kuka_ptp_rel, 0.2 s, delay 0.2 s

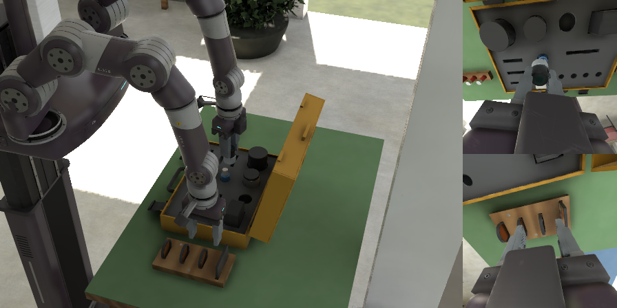R joints -5 49 36 82 3 13 -82, 437 -151 95, 0 1 -100, 100 -9 0, 55. L joints -12 40 31 94 -3 15 -4, 422 118 156, 0 2 -100, -31 -95 -1, 28. Torso joints 978. Base. Camera 773 -1083 1177, -21 74 -64, 96 27 0

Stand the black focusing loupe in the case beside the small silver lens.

R: PTP_REL {A1 0.23, A2 -1.84, A3 3.75, A4 -2.71, A5 -0.04, A6 0.77, A7 -0.19}
L: PTP_REL {A1 -1.74, A2 8.47, A3 -5.92, A4 -4.99, A5 0.06, A6 2.42, A7 1.67}
L: GRIP(21.8)
